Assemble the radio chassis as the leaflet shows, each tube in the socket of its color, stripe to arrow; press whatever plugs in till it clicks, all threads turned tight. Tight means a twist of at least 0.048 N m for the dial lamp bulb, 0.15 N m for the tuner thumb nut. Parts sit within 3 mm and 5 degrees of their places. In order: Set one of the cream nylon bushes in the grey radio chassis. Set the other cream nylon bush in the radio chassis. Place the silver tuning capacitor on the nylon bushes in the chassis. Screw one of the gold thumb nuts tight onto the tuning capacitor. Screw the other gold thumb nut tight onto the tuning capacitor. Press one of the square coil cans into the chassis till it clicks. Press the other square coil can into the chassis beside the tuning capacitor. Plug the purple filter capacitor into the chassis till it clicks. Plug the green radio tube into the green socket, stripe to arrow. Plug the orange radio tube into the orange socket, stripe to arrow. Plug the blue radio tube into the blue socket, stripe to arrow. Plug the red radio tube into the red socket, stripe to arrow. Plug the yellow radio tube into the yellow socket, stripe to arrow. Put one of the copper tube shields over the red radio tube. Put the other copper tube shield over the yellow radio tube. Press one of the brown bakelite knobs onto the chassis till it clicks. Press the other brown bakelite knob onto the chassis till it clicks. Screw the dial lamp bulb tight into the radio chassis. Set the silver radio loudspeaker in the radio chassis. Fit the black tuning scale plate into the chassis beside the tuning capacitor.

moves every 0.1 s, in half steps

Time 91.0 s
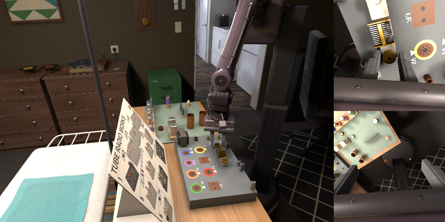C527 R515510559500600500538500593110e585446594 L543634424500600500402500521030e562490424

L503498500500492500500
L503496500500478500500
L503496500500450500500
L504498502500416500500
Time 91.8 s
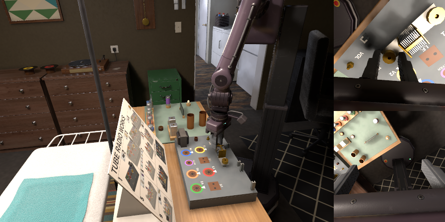C527 R515509559500600500538500593110e585446594 L543633424500600500431500428030e563490423

L503498500500390500500
L501498502498390501500
L503500500499390498500
L503500500500388500500
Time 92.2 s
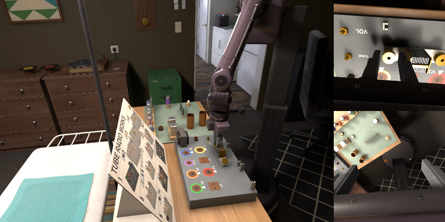C527 R515509559500600500538500593110e585446594 L543633424500600500518500402030e565491422

L504498502500390500500
L502498503500390500500e509508496
L501498502500390500500
L503498500500390500500
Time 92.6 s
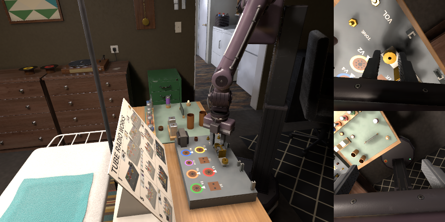C527 R515509559500600500538500593110e585446594 L543633424500600501586500448030e568492422

L504498499499390498500
L503498500499390498500
L501498502498390501500e514508495
L501498502498390501500
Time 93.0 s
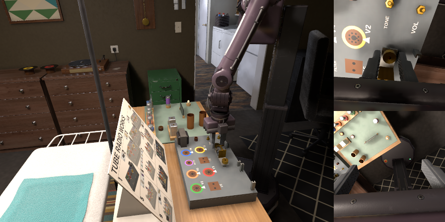C527 R515510559500600500538500593110e585446594 L543633424500600500596500530030e570493421

L504498502500390500500
L504498499500388500500
L503498500500388500500
L501498502500390500500
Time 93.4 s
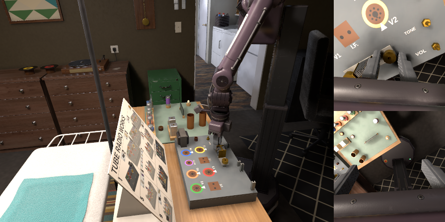C527 R515509559500600500538500593110e585446594 L543633424500600500541500591030e572494420

L503498500500390500500e514512495
L501498502500390500500
L501498502500390500500
L504498502500390500500
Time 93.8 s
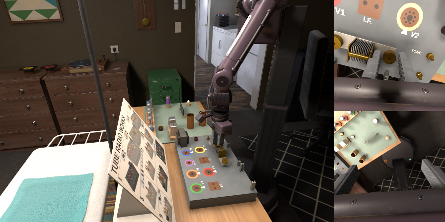C527 R515509559500600500538500593110e585446594 L543633424500600500469500595030e575495420

L503498500500390500500
L503498500500390500500
L501498502500414500488
L504498502500460500500
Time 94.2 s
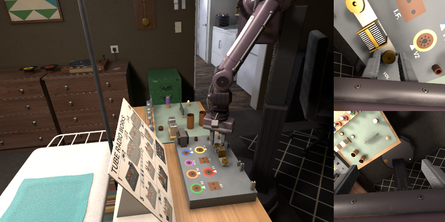C527 R515509559500600500538500593110e585446594 L543633424500600500410500544030e577496419

hold
hold
hold
hold
L503498500500526500500
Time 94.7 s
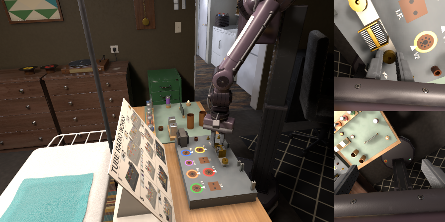C527 R515509559500600500538500593110e585446594 L543633424500600500410500543022e577496419

L503498500500570500500e491502501
L503498500500602500500
L503498500500612500500
L503498500500612500500
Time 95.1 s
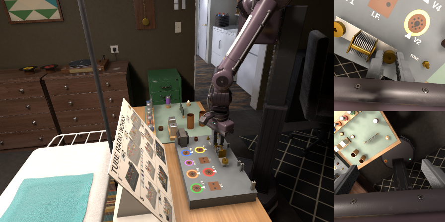C527 R515509559500600500538500593110e585446594 L543633424500600500457500590022e575495420

L503498500500612500500
L503498500500614500500e491500501
L503498500501614502500
L503498500501612502500
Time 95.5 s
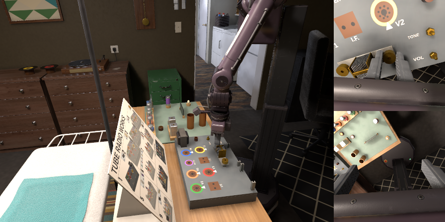C527 R515509559500600500538500593110e585446594 L543633424500600500541500591022e573494420

L503498500500612500500
L503498500500614500500
L503498500500614500500
L503498500498612501500
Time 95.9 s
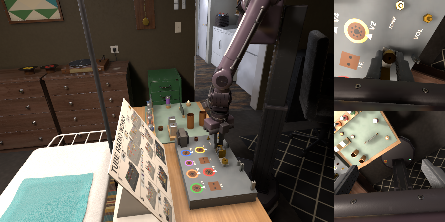C527 R515509559500600500538500593110e585446594 L543633424500600501596500528022e570493421

L503498500498612501500
L503498500500614500500e496502501
L503498500500612500500
L503498500500612500500
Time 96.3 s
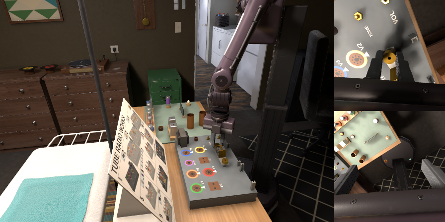C527 R515509559500600500538500593110e585446594 L543633424500600500584500446022e568492421

L503498500500614500500
L503498500500614500500
L503498500501612502500
L503498500501612502500
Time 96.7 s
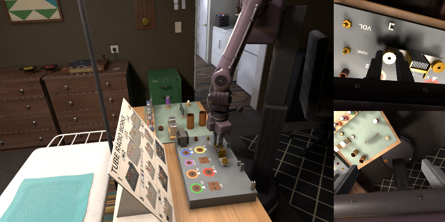C527 R515509559500600500538500593110e585446594 L543633424500600500514500401022e566491422

L503498500500614500500
L503498500500614500500
L503498500500612500500e496502501
L503498500500612500500
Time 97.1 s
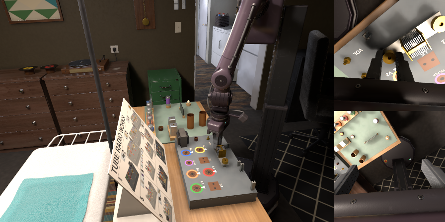C527 R515509559500600500538500593110e585446594 L543633424500600500434500425022e564491423

L503498500500614500500
L503498500500614500500
L503498500500612500500
L503498500500586500500
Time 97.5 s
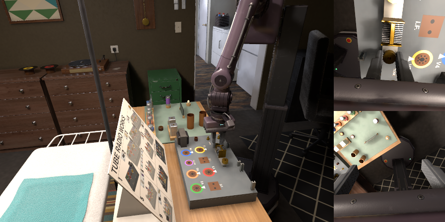C527 R515509559500600500538500593110e585446594 L543633424500600500400500502022e562490424

L503498500500540500500
L503498500500510500500
hold
hold
L503498500500500500510
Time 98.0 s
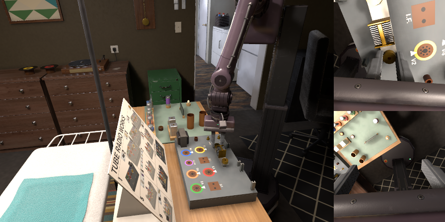C527 R515509559500600500538500593110e585446594 L543633424500600500402500520022e561490424

L503498500500500500508
hold
hold
hold
hold
